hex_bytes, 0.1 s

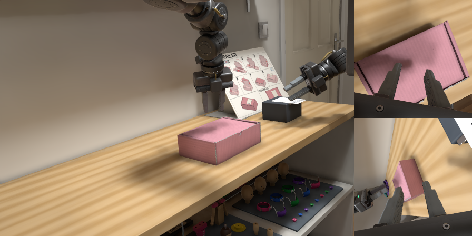R 380 253 1180, -89 45 -7, 43 88 21, 33. L 93 243 1033, 0 95 32, 99 -4 12, 39. Base. Camera 384, -2 25 97, 100 9 0

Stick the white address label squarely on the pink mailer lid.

80988D73789A86B861B2B8307F67F585881B722A49800800800
